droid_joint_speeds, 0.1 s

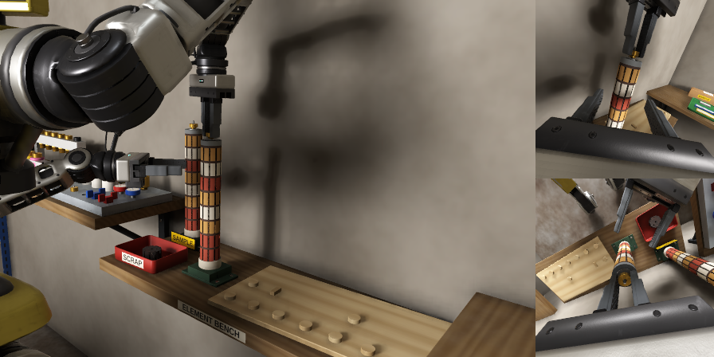R joints 132 10 -130 84 -43 71 73, 464 -49 337, 0 0 -100, 37 93 0, 21. L joints 3 24 -25 122 71 -29 -41, 425 9 256, 55 -83 1, -83 -55 2, 72. Torso joints 406. Base. Camera -305 -626 442, 85 48 -21, 50 -87 3

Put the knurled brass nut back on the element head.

[0.00, 0.00, -0.02, 0.02, 0.00, -0.03, 2.24, 1.00, 0.00, 0.00, -0.01, -0.02, 0.02, 0.01, -0.03, 0.34, 0.005, 0.000, 0.000, 0.00]
